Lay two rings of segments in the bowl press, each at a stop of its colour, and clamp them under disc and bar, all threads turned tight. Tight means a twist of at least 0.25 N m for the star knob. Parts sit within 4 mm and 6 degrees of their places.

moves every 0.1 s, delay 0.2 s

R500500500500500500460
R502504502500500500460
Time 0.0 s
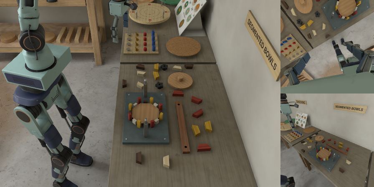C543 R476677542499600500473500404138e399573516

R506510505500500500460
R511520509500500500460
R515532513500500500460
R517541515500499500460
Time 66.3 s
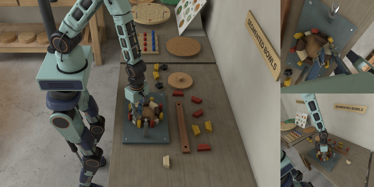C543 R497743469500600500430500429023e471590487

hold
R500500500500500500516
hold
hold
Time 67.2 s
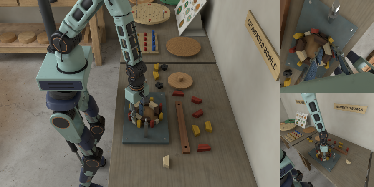C543 R497743469501600500430500429039e472591487

R506482501500501500500
R514484500500502500500
R529487497500506501500
R541489492500511501500
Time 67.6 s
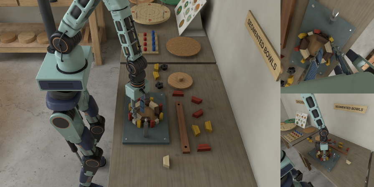C543 R499737469501600500429500430039e469588490

R548493485500515500500
R548496477500517500500
R543498469501517499500
R539499462500517499500
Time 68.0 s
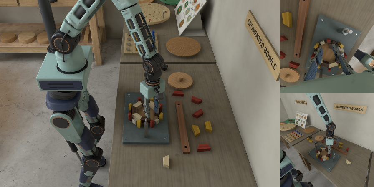C543 R517733464500600500418500443039e474590494

R531501456500517499500
R524503452500517499500
R515504447500517499500
R507505446499517499500
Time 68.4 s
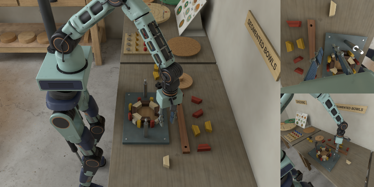C543 R533733448500600500406500466039e483600489

R499506447499517499500
R492508450499516499500
R487511457500512499500
R486513467500508500500
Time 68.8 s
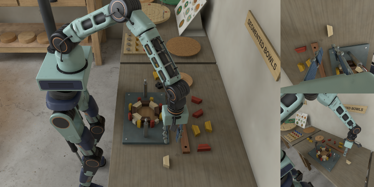C543 R535736425500600500400500491039e488611478

R490514481499504500500
R496515492
R499512499
R500507500
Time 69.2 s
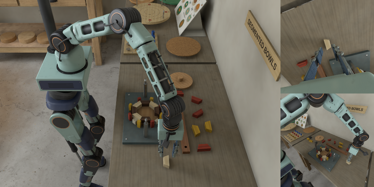C543 R531741413500600500400500502039e488618469

R500503500
hold
hold
hold
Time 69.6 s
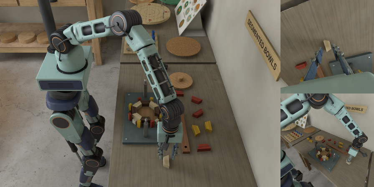C543 R530744412500600500400500502039e489620468

hold
R500506500
R499512499
R499517499
R500517499
R500513499
